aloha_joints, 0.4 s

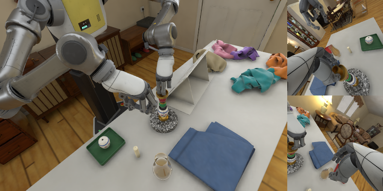R joints 34 61 -23 117 57 -78 30, 643 -337 1144, 0 0 -100, 96 30 0, 39, tips 14 23 134, 25 78 136, 7 78 136, -11 44 71. L joints 76 27 -83 97 64 -45 24, 615 -125 1032, 0 2 -100, -38 93 2, 22, tips 15 -32 134, 26 -70 135, 7 -69 134, -11 -44 65. Torso joints 865. Camera 848 -564 1492, -44 56 -70, 85 51 -12
[1.329, 0.480, -1.453, 1.692, 1.110, -0.779, 0.426, 0.21, 0.015, -0.032, 0.134, 0.026, -0.070, 0.135, 0.007, -0.069, 0.134, -0.011, -0.044, 0.065, 0.596, 1.069, -0.395, 2.049, 0.998, -1.355, 0.517, 0.38, 0.014, 0.023, 0.134, 0.025, 0.078, 0.136, 0.007, 0.078, 0.136, -0.011, 0.044, 0.071, 0.865]

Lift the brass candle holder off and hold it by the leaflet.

[1.200, 0.337, -1.370, 1.746, 0.577, -1.361, 1.387, 0.06, 0.016, -0.045, 0.131, 0.025, -0.064, 0.133, 0.007, -0.065, 0.133, -0.011, -0.045, 0.061, 0.595, 1.070, -0.394, 2.048, 0.999, -1.353, 0.516, 0.37, 0.014, 0.023, 0.134, 0.025, 0.078, 0.136, 0.007, 0.078, 0.136, -0.011, 0.044, 0.071, 0.865]
